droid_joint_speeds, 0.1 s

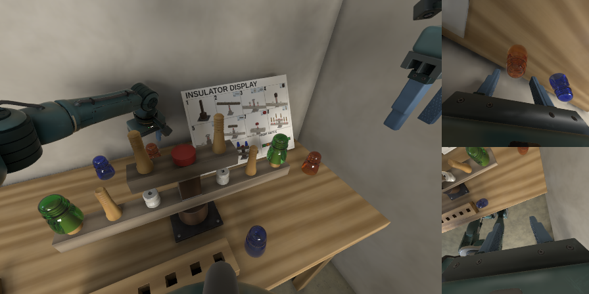R joints 140 62 -110 108 -61 106 32, 371 -298 376, 1 0 -100, 24 -97 0, 59. L joints 88 23 -102 52 78 -73 -103, 659 259 99, 23 22 -95, -70 72 0, 63. Torso joints 356. Base. Head 0 40. Camera 114 0 533, 76 0 -64, 0 -100 0

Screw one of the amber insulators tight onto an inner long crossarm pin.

[0.00, 0.00, 0.00, 0.00, 0.00, 0.00, 0.00, 0.46, -0.16, -0.06, -0.02, -0.11, -0.09, 0.14, 0.03, 0.43, 0.001, 0.000, 0.000, 0.00, 0.00, 0.00]
